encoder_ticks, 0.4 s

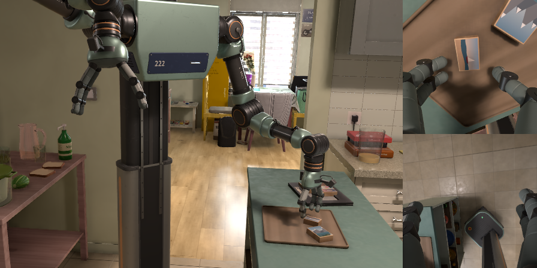R joints -1 114 135 -93 65 4, 418 -373 473, 31 -12 -94, -67 -73 -13, 126, tips 0 -75 146, 12 74 147, -12 74 147. L joints 1 16 83 16 -85 98, 421 348 52, 0 0 -100, 18 -98 0, 61, tips 0 40 145, 12 -38 147, -12 -38 146. Torso joints 921. Base. Camera 1240 -735 619, -78 58 -23, 59 80 3
2039,3342,3589,994,2792,2092,126,0,-75,146,12,74,147,-12,74,147,2063,2236,2995,2235,1086,3166,61,0,40,145,12,-38,147,-12,-38,146,921,0,0,2048

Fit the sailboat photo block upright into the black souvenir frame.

2040,3342,3589,994,2792,2091,126,0,-75,146,12,74,147,-12,74,147,2065,2236,2990,2235,1089,3165,59,0,37,145,12,-36,147,-12,-36,147,921,0,0,2048
